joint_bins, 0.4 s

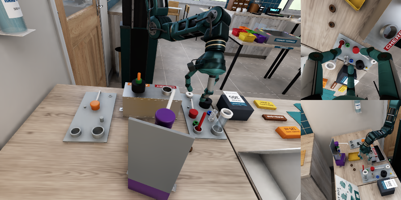R joints -33 15 101 -25 -84 -145, 461 195 187, -1 -1 -100, -99 12 1, 57, tips 0 -37 153, 32 18 152, -32 18 152. Torso joints 802. Base. Camera 898 -80 505, -77 15 -62, 12 99 10

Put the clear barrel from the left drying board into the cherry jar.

111 168 50 131 168 133 98 128 128 128 128 128 128 128 128 128 128 128 128 128
